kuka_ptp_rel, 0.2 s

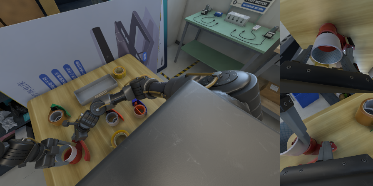R joints 48 10 -84 84 -30 -28 -122, 484 117 74, 26 64 -72, 93 -36 1, 0. L joints 62 37 -84 104 -72 -7 32, 414 170 113, -16 -30 -94, 87 -49 1, 80. Torso joints 812. Base. Camera 99 -51 758, 42 -39 -82, -69 -73 0

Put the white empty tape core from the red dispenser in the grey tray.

R: GRIP(0.3)
L: PTP_REL {A1 1.32, A2 0.12, A3 -1.91, A4 0.36, A5 1.26, A6 0.62, A7 0.56}
L: GRIP(77.6)
